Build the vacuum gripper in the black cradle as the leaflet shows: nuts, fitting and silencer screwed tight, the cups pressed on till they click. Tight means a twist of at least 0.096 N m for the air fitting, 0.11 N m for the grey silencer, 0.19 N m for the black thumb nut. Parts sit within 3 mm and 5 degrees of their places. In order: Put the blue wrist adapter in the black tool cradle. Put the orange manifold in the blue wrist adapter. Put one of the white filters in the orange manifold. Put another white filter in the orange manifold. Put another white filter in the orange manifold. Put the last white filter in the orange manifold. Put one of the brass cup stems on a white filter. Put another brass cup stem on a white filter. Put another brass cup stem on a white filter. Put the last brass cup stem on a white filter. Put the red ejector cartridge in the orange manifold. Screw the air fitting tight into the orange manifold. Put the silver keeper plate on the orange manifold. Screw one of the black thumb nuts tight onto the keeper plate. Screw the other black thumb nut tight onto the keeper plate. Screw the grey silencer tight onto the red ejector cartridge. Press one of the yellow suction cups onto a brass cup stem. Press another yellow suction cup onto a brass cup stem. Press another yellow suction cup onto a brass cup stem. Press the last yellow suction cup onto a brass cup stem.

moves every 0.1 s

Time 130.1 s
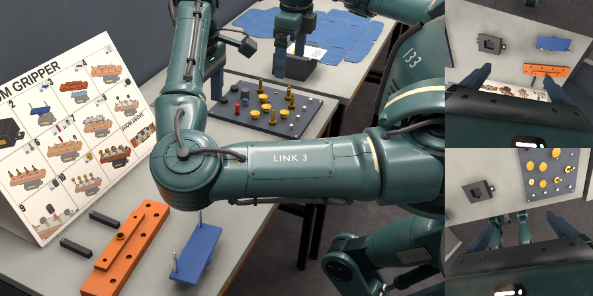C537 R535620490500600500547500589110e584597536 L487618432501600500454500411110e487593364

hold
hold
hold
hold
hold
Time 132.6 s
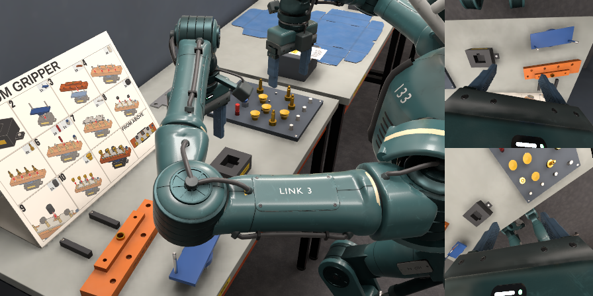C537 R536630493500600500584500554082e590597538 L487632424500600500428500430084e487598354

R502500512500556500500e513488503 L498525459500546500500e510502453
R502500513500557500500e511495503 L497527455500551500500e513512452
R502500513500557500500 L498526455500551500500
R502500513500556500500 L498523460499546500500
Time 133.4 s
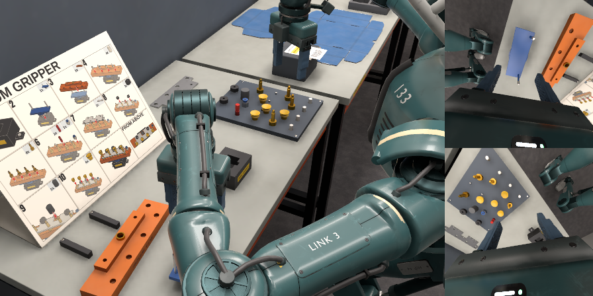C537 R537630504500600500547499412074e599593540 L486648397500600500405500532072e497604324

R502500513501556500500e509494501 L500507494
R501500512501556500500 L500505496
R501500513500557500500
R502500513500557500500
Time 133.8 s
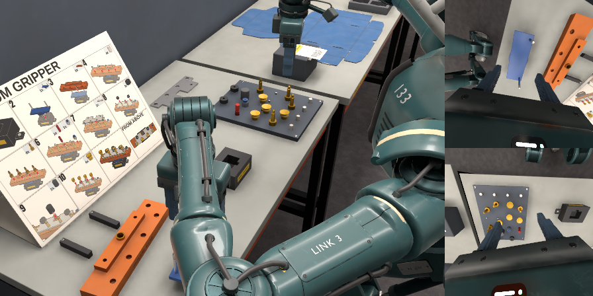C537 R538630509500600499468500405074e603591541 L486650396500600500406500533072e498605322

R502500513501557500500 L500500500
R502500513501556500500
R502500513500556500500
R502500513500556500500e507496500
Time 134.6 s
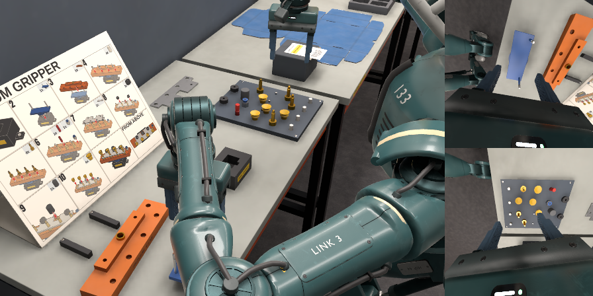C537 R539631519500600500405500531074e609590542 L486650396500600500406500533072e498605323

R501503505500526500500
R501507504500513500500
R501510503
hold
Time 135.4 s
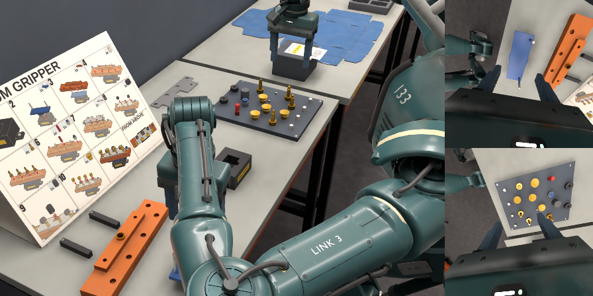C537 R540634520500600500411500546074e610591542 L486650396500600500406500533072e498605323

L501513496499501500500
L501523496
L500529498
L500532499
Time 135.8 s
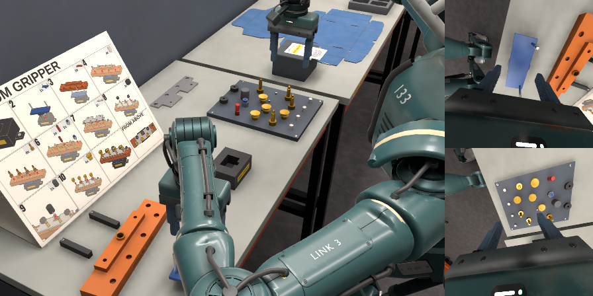C537 R540634520500600500411500546074e610591542 L486660395500600499406500534072e499608321

L500530500e501506499
L500523500
L499514500
L500507500
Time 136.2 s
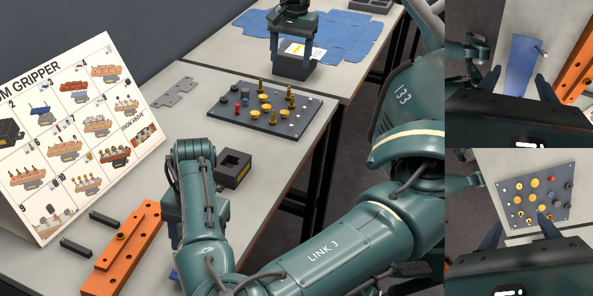C537 R540634520500600500411500546074e610591542 L486669395500600499406500534072e500610321

hold
hold
L500500500500500500460
L500500500500500500460
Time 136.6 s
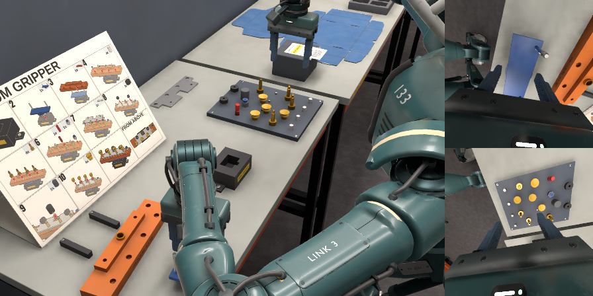C537 R540634520500600500411500546074e610591542 L486669395500600499406500534065e500610321

L500500500500500500460
L500500500500500500460
L500500500500500500460
L500500500500500500490
L500500500500500500490
L500500500500500500490
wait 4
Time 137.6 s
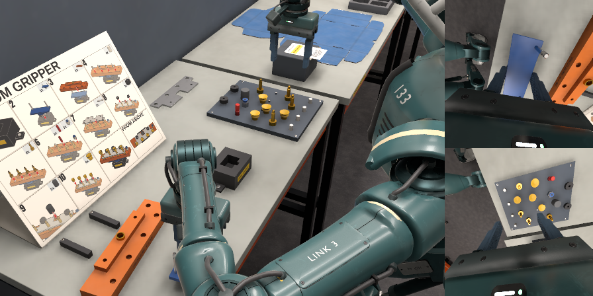C537 R540634520500600500411500546074e610591542 L486669395500600499406500534050e500610321

L500492500
L500484503
L500481515
L500483529500501500500
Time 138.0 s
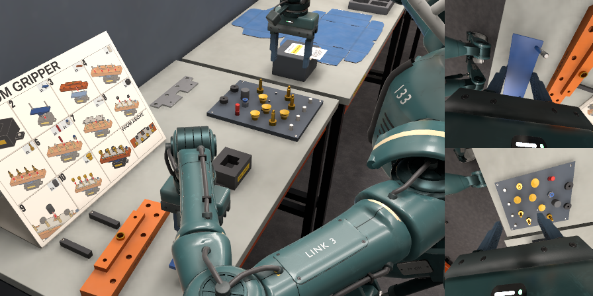C537 R540634520500600500411500546074e610591542 L486664398500600499406500534050e498609323

L500486543500503500500
L501489552
L501491555500503500500
L501492555501503500500e485496554
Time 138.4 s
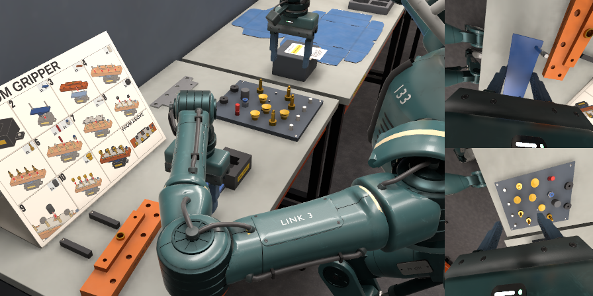C537 R540634520500600500411500546074e610591542 L486660420501600499408501538050e490610343

L501492556501503500500e489494554
L501492556501503500500
L501492555500503500500
L500491555500503501500
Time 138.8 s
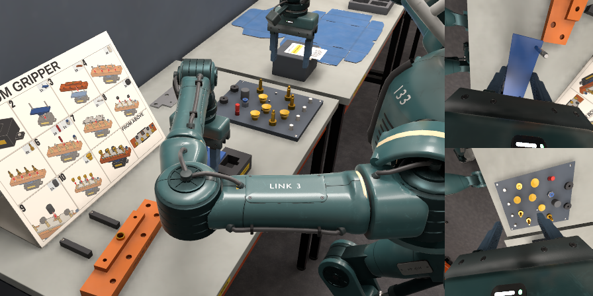C537 R540634520500600500411500546074e610591542 L487657443501600499409501542050e486608366

L500491556500503501500
L501492554501503500500
L501493548501503500500
L500495540501503500500
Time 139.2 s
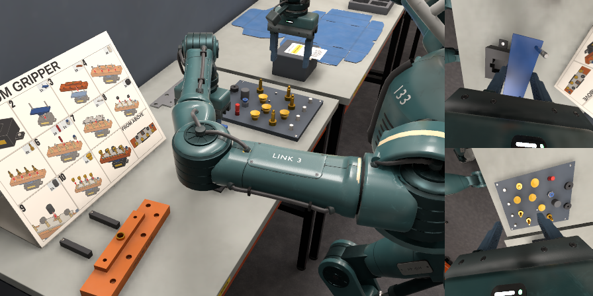C537 R540634520500600500411500546074e610591542 L487654465501600499411501546050e490606388

L499500526
L499505513
L499506503
hold
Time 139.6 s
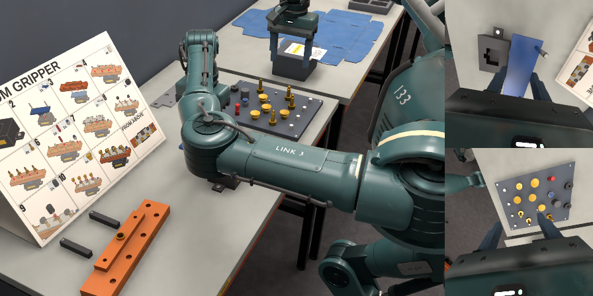C537 R540634520500600500411500546074e610591542 L487656470501600499412501547050e493606396

hold
hold
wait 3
L506499496e498497497
L513499492e496496490
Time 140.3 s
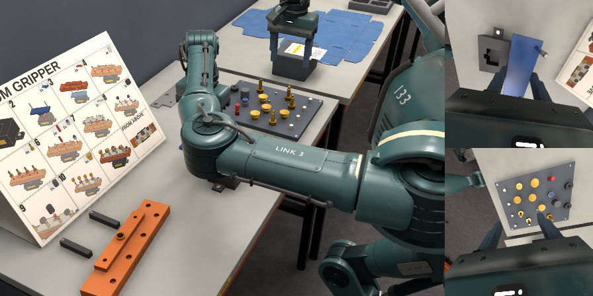C537 R540634520500600500411500546074e610591542 L488656469500600499412501547050e493606395

L521499487500500501500e495500488
L525500484e494503486
Re500501500 L526501484499499500500e495502487
L522501486499499500500
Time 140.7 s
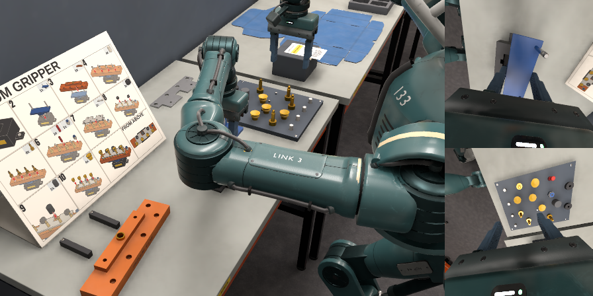C537 R540634520500600500411500546074e610592542 L497657463500600499411500546050e491607389

L514501491
L507506495
L502504499
L501501500
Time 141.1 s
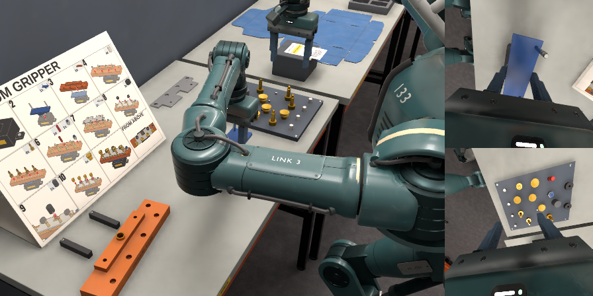C537 R540634520500600500411500546074e610591542 L501658461499600499411500546050e490608387

hold
hold
L500500500
L500502500
L500504500
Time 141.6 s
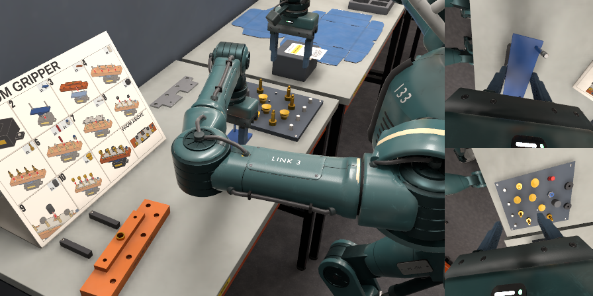C537 R540634520500600500411500546074e610591542 L501659461500600499411500546050e490608387

L500505500
L500505500
L499506499
L499505500
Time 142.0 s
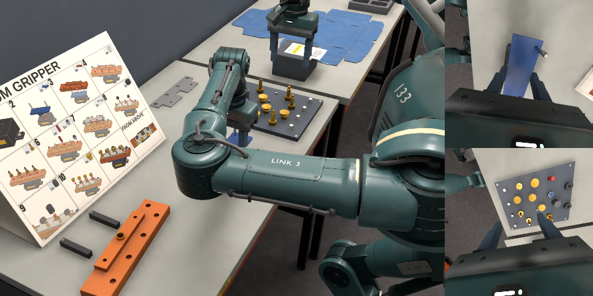C537 R540634520500600500411500546074e610591542 L501661461500600499411500546050e490609387

L499504500
L499505500
L499505500
L499505500
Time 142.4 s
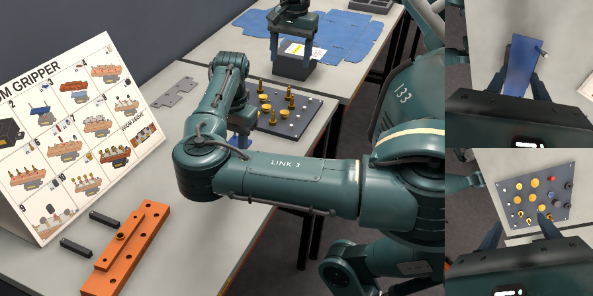C537 R540634520500600500411500546074e610591542 L501664461500600499411501546050e490611387

L499504500
L499503500
hold
hold
L500499500500500500500
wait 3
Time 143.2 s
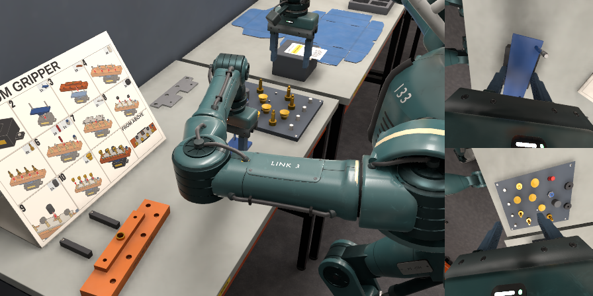C537 R540634520500600500411500546074e610591542 L501665461500600499411500546050e490611387

L500500500500500500518
hold
hold
hold
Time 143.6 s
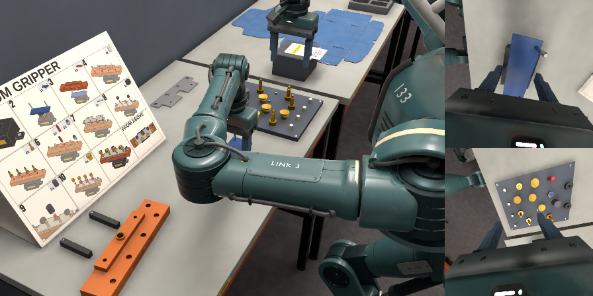C537 R540634520500600500411500546074e610591542 L501665461500600499411500546068e490611387

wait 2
L499494499
L497488497
L490488488500499501500
L482492478500498500512
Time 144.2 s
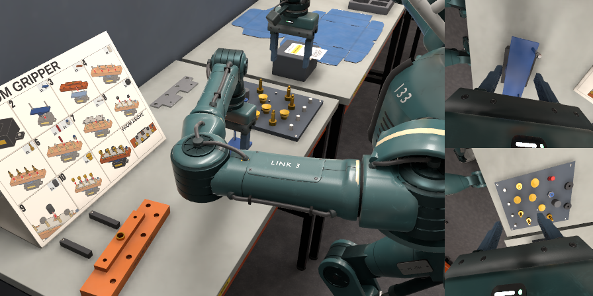C537 R540634520500600500411500546074e610591542 L500661459499600499411500546068e489610385

L472496468500498500500
L467499462500497500500
L465501460500497500500
L465501460500497500500e497496460
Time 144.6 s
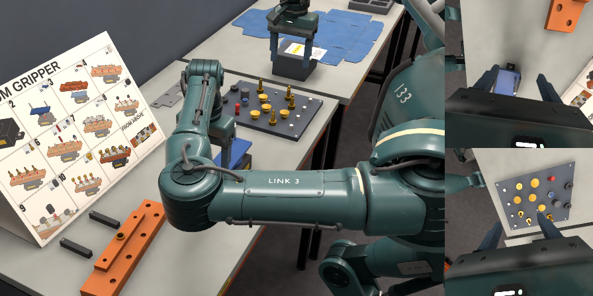C537 R540634520500600500411500546074e610591542 L487660444499600499409500542080e487610370

L465500460500497500500
L465500459500497500500
L465500459
L464500459500497500500
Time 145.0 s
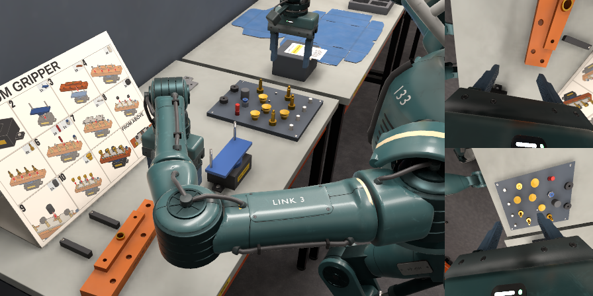C537 R540634520500600500411500546074e610592542 L472660427500600500408500539080e487609354

L464500460500497500500
L465501461500497500500
L469501464500498500500e505496480
L474501469500498500500
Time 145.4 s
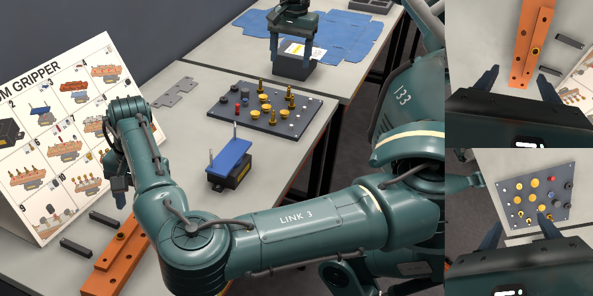C537 R540634520500600500411500546074e610591542 L458661411500600500406500535080e489609343

L482502479500498500500
L489504488
L495502495
hold
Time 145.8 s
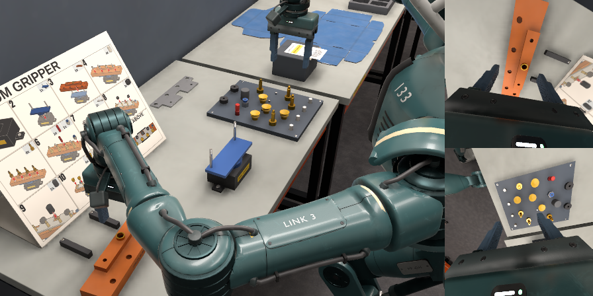C537 R540634520500600500411500546074e610591542 L452662404500600500406500534080e490608340

hold
hold
hold
L501507498
L502516496
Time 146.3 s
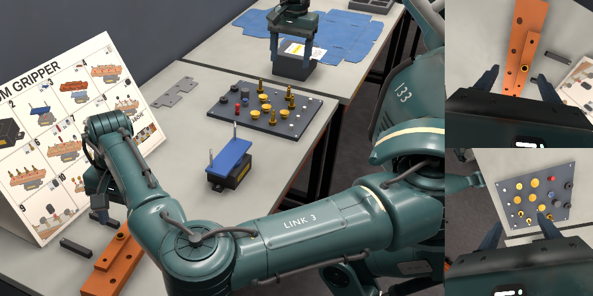C537 R540634520500600500411500546074e610591542 L453663404500600500406500534080e491609340

L502527496
L500533498
L500529500
L500519500
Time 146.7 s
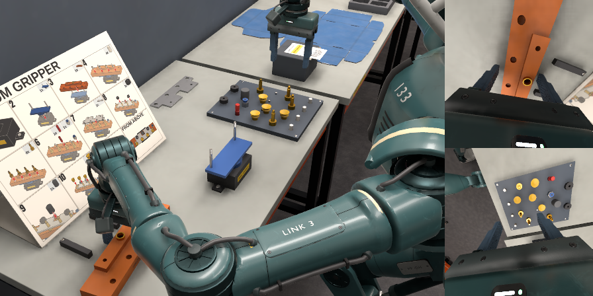C537 R540634520500600500411500546074e610591542 L453675403500600500406500534080e491614339

L500508500
hold
hold
L500500500500500500460
L500500500500500500460
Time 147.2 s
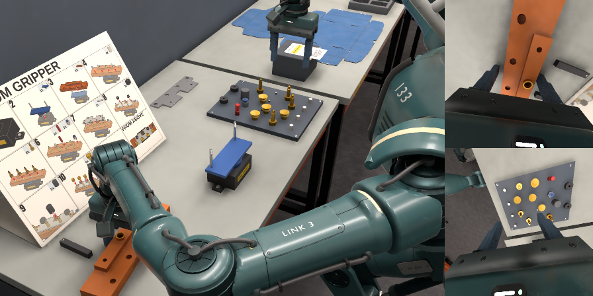C537 R540634520500600500411500546074e610591542 L453676403500600500406500534074e491614339

L500500500500500500460
L500500500500500500460
L500500500500500500460
L500500500500500500490
L500500500500500500490
L500500500500500500490
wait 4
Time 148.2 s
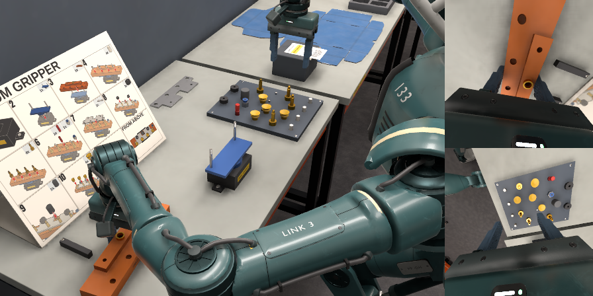C537 R540634520500600500411500546074e610591542 L453676403500600500406500534058e491614339

L500492501
L502483503
L508474514500501501500
L516471527500502500500e494487514
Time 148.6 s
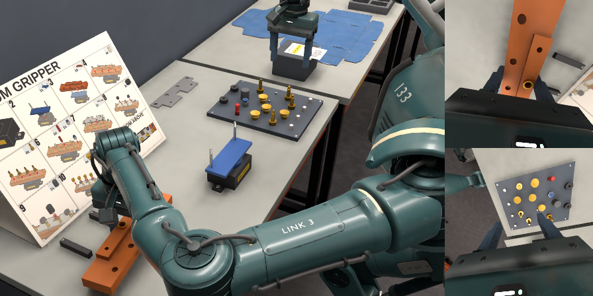C537 R540634520500600500411500546074e610591542 L455670407500600500406500535058e491613340

L521471538500503500500
L524473543500503500500
L526474545501503500500
L526475545501503500500
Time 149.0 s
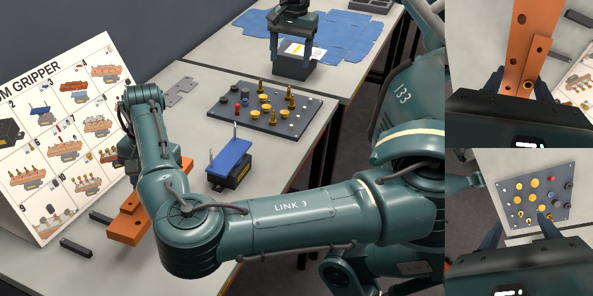C537 R540634520500600500411500546074e610591542 L465659425500600500408500538058e488609351

L526475545500503500500
L526475546500502500500e497486541
L527476547500503500500
L527480546500503500500
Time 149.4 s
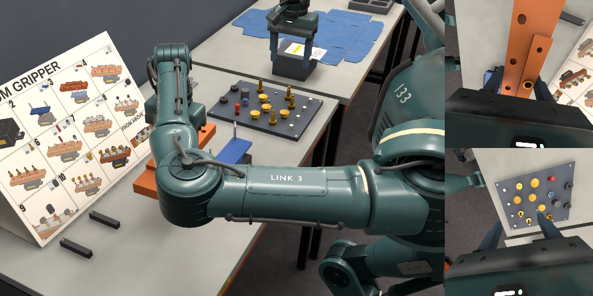C537 R540634520500600500411500546074e610591542 L476649444500600500409500542058e486604368

L528485548501503500500
L527489548501503500500
L525493544500503500500
L521496536500502500500
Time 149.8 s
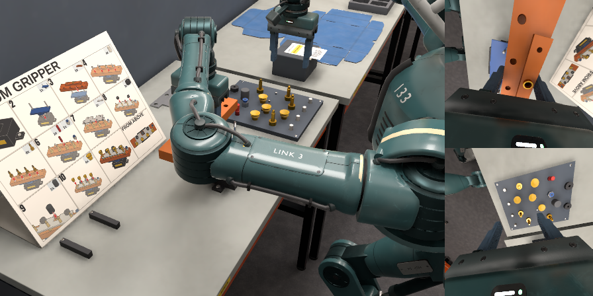C537 R540634520500600500411500546074e610591542 L487645463500600499411500546058e490601387

L514501523
L507505512501501500500
L502505504
Le500499499
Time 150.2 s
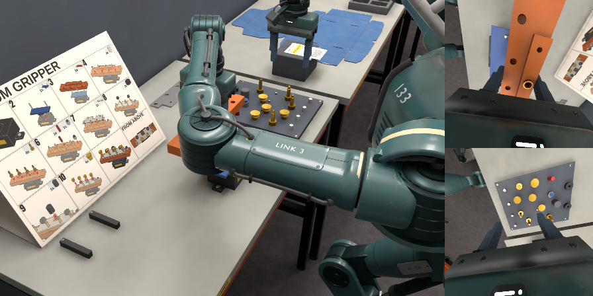C537 R540634520500600500411500546074e610591542 L490647468500600500411500547058e492602393

hold
hold
hold
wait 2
L507499496
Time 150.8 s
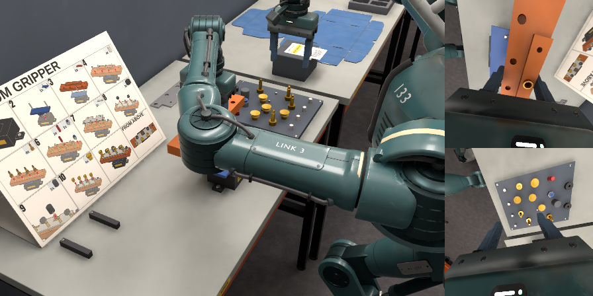C537 R540634520500600500411500546074e610591542 L490647468500600500411500546058e492602393

L515500492
L523500488
L525500486
L521501488
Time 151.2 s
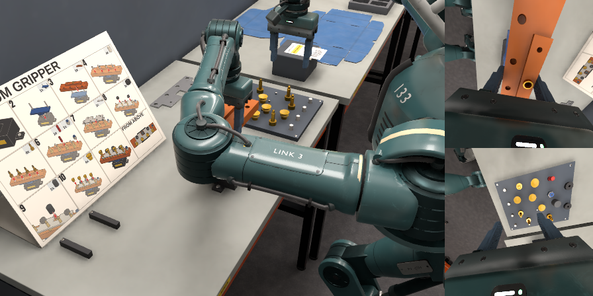C537 R540634520500600500411500546074e610591542 L499648463500600501411500546058e490603389

L513502492e498498493
L506501497e499499497
Le500500500
hold
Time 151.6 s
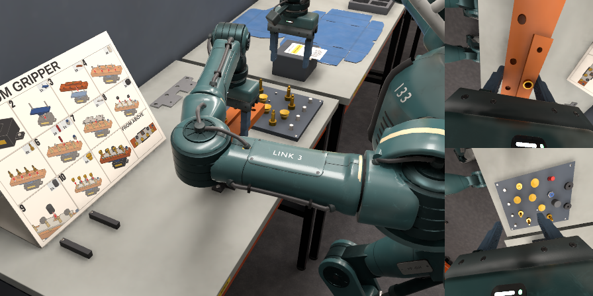C537 R540634520500600500411500546074e610591542 L501648461500600500411500547058e490603388

L500499500
hold
L500501500
L500503500
L500504500
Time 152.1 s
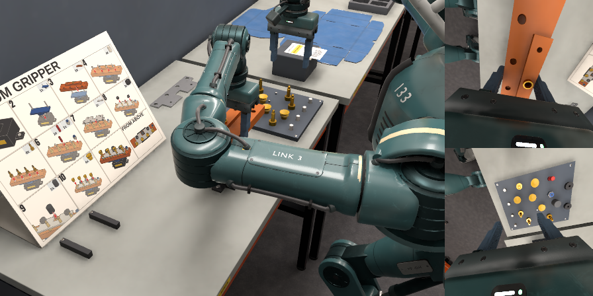C537 R540634520500600500411500546074e610591542 L501650461500600500412500547058e490604388

L500504500
L500505500
L500505500
L500504500
